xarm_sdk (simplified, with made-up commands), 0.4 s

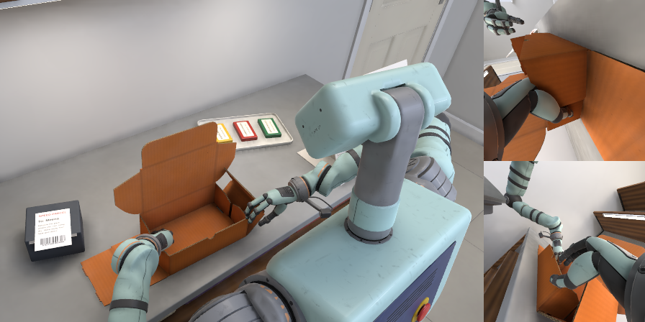R 345 -110 895, 18 60 -78, 25 74 62, 30, tips 13 17 104, 18 59 105, 3 60 105. L 487 99 831, 76 -6 -65, 7 100 0, 0, tips 8 -30 104, 17 -38 104, 3 -40 104. Base. Camera -118 450 1669, 54 -56 -63, -66 -75 10
right.set_servo_cartesian([345.0, -110.2, 894.5, 141.5, -0.6, 162.2])
right.set_gripper_position(313)
right.move_thumb(13.0, 17.4, 104.2)
right.move_index(17.9, 59.3, 105.2)
right.move_middle(3.1, 60.0, 105.1)
left.set_servo_cartesian([487.2, 99.4, 830.7, -179.9, 49.2, 176.0])
left.set_gripper_position(0)
left.move_thumb(8.4, -29.8, 104.0)
left.move_index(17.2, -38.5, 103.9)
left.move_middle(3.0, -39.6, 104.1)
base.move(0.0, 0.0, 0.0)

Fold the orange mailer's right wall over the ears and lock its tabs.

right.set_servo_cartesian([343.6, -191.0, 886.7, 138.9, -8.5, 153.3])
right.set_gripper_position(290)
right.move_thumb(13.0, 19.3, 104.1)
right.move_index(17.6, 59.8, 105.1)
right.move_middle(3.6, 59.4, 105.1)
left.set_servo_cartesian([487.1, 98.8, 828.2, -179.9, 50.4, 175.8])
left.set_gripper_position(6)
left.move_thumb(15.6, -64.8, 85.0)
left.move_index(15.1, -19.3, 92.4)
left.move_middle(4.8, -28.6, 97.2)
